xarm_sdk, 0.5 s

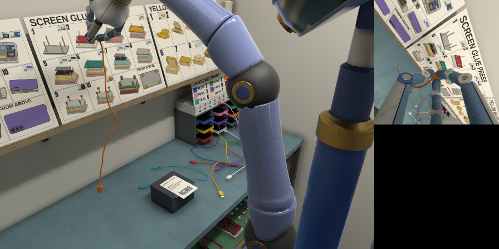R 574 37 613, 76 -1 -65, 32 -87 38, 9, tips 0 -14 146, 9 5 143, -13 7 147. Base. Camera -123 492 759, 58 -68 -45, -76 -65 0
arm.set_servo_cartesian([574.4, 37.4, 613.1, 149.5, -41.0, 41.1])
arm.set_gripper_position(56)
arm.move_thumb(0.0, -13.5, 145.6)
arm.move_index(8.8, 5.0, 143.5)
arm.move_middle(-12.7, 6.7, 146.5)
base.move(0.0, 0.0, 0.0)

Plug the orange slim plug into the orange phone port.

arm.set_gripper_position(0)
arm.move_thumb(0.0, -9.2, 143.6)
arm.move_index(8.4, 5.0, 144.3)
arm.move_middle(-8.0, 1.1, 143.2)
